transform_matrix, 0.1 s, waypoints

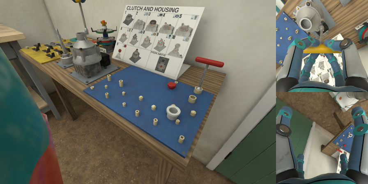R 383 -248 1301, 0 0 -100, 0 100 0, 126, tips 0 -73 123, 72 0 123, 0 72 123, -72 0 123. L 366 646 1091, 0 1 -100, -25 97 1, 19, tips 0 15 122, 16 0 122, 0 -17 122, -16 0 122. Base. Head 47 37. Camera 135 64 1089, 54 58 -61, 73 -68 0
right matrix: -1.000 0.000 -0.002 0.383 0.000 1.000 0.000 -0.248 0.002 0.000 -1.000 1.301; gripper: 0.126; thumb: 0.000 -0.073 0.123; index: 0.072 0.000 0.123; middle: 0.000 0.072 0.123; ring: -0.072 0.000 0.123
left matrix: -0.969 -0.248 -0.004 0.366 -0.248 0.969 0.012 0.646 0.001 0.013 -1.000 1.091; gripper: 0.019; thumb: 0.000 0.015 0.122; index: 0.016 0.000 0.122; middle: 0.000 -0.017 0.122; ring: -0.016 0.000 0.122
base: 0.000 0.000 0.000
head: 0.823 0.653

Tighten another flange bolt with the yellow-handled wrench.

right matrix: -1.000 0.000 -0.001 0.383 0.000 1.000 0.000 -0.249 0.001 0.000 -1.000 1.301
left matrix: -0.824 -0.566 -0.006 0.366 -0.566 0.824 0.014 0.651 -0.003 0.015 -1.000 1.087; gripper: 0.004; thumb: -0.001 -0.002 0.112; index: -0.003 0.007 0.112; middle: -0.006 0.003 0.111; ring: 0.008 0.007 0.107
base: -0.001 0.000 0.000
head: 0.808 0.642
